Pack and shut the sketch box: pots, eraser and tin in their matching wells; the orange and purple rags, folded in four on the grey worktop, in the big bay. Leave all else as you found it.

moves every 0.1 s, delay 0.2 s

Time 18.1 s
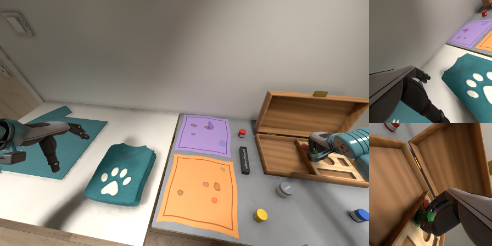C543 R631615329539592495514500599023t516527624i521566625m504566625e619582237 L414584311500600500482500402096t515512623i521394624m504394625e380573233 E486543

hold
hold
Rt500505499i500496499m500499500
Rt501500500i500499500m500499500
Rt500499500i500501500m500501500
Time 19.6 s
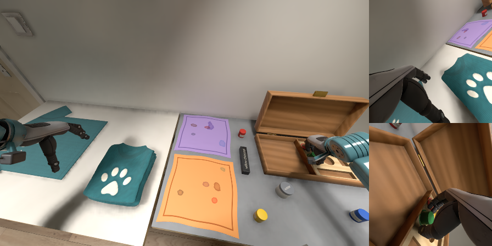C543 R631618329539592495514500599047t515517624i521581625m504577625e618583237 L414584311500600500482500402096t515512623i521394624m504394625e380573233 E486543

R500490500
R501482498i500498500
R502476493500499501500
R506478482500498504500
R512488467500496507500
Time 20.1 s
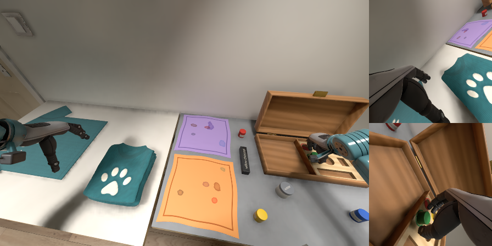C543 R631612329539592495514499599045t515517624i521577625m504577625e620581236 L414584311500600500482500402096t515512623i521394624m504394625e380573233 E486543

R517496454500495510500
R520498446500494511500
R521499442500494512500
R521499441500494512500
R521499442500494512500
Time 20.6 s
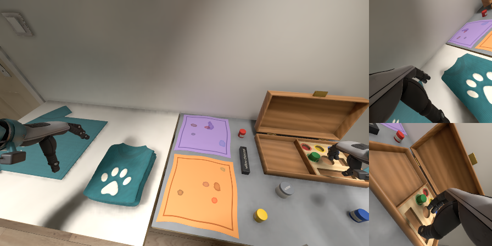C543 R639607307524597498505500600045t515517624i521577625m504577625e614580214 L414584311500600500482500402096t515512623i521394624m504394625e380573233 E486543

R521499443500494512500
R518502449500495511500
R514505460500495509500
R509510474499497506500
R505514487499499503500
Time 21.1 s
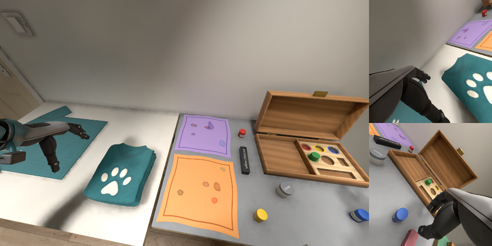C543 R648608278504600501495500600045t515517624i521577625m504577625e608576199 L414584311500600500482500402096t515512623i521394624m504394625e380574233 E486543

R501513496
hold
hold
hold
R501504500t500498500i500502500m500503500
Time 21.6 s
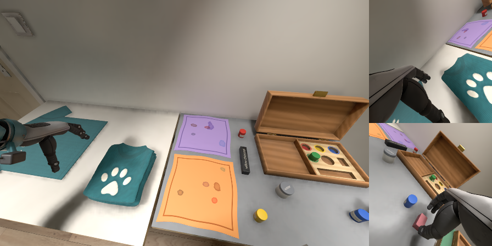C543 R650612273499600500493500600045t515517624i521577625m504577625e607577199 L414584311500600500482500402096t515512623i521394624m504394625e380573233 E486543

R501510501500499499500
R501515501
R500517501
R500515500i500501500
R500511500
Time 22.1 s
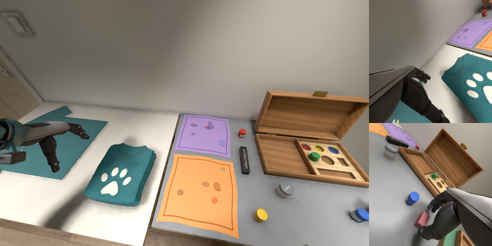C543 R650618273500600500492500600049t515515624i521579625m504580625e606579200 L414584311500600500482500402096t515512623i521394624m504394625e380573233 E486543

R500505500
hold
hold
R500500500t500503500i500497500m500497500
Rt500509500i500492500m500492500
Rt500512500i500488500m500488500
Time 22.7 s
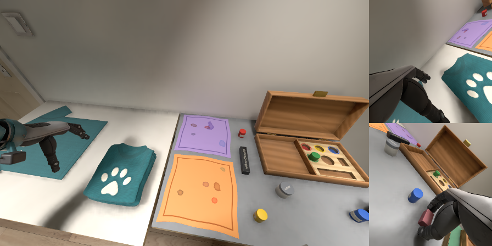C543 R650621273500600500492500600049t515515624i521579625m504579625e605580200 L414584311500600500482500402096t515512623i521394624m504394625e380573233 E486543

Rt500511500i500488500m500488500
Rt500504500i500495500m500496500
Rt500505498i500498499m500501499
Rt501512497i500496498m500500499
Rt501515496i500492497m500498498
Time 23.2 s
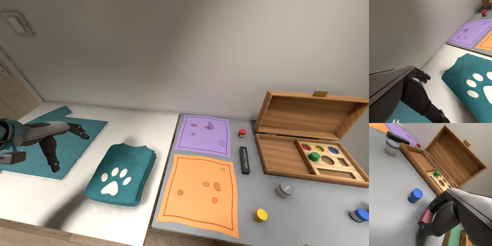C543 R650621273500600500492500600032t515522625i521570626m504570626e605580200 L414584311500600500482500402096t515512623i521394624m504394625e380573233 E486543

R500499500m500496499
R500492500t501515497i500489498m500493499
R500484501m500494499
R501474504500501500500
R502468510
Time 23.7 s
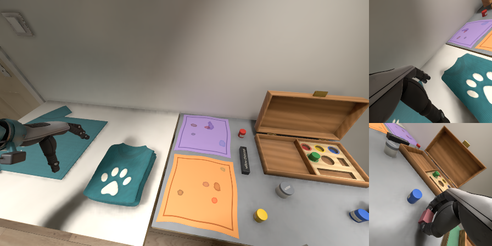C543 R650617273500600500492500600030t515524624i521569625m504570625e606579200 L414584311500600500482500402096t515512623i521394624m504394625e380573233 E486543

R505474526500504500500
R508486542500506500500
R510494555500507500500
R511497561500508500500
R511497563500508500500
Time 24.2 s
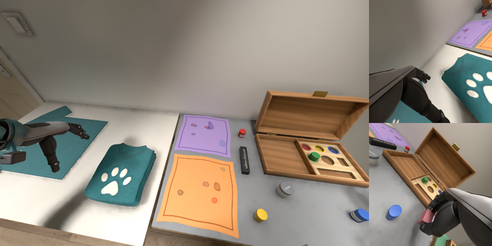C543 R653607290500600500500500600030t515524624i522569625m504570625e616575210 L414584311500600500482500402096t515512623i521394624m504394625e380573233 E486543

R511497563500508500500
R510498557501507499500
R509501548501506499500
R506506532500504499500
R503510516500502500500
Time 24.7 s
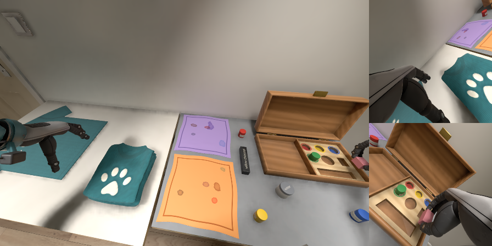C543 R659606321500600500513500599030t515524624i522569625m504570625e627569234 L414584311500600500482500402096t515512623i521394624m504394625e380573233 E486543

R501508505501501500500
hold
R500501500
hold
R500502499
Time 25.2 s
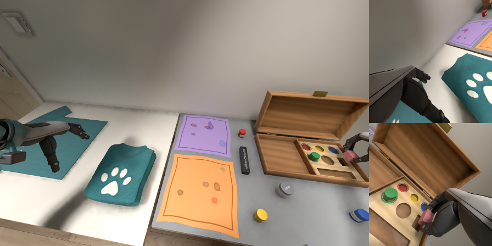C543 R659609325500600500515500599030t515524624i522569625m504570625e627569237 L414584311500600500482500402096t515512623i521394624m504394625e380573233 E486543

R500508499
R500514500501500501500
R500518500
R500518500t502515496i499490497
R500515500
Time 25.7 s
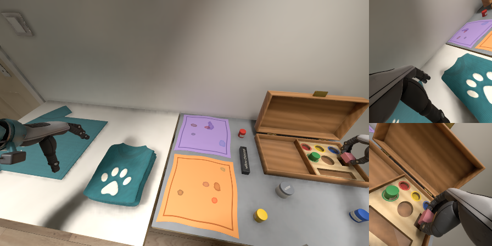C543 R659614325499600501515499599030t515524624i522569625m504570625e626571237 L414584311500600500482500402096t515512623i521394624m504394625e380573233 E486543

R500511500
R500506500
hold
hold
R500499500
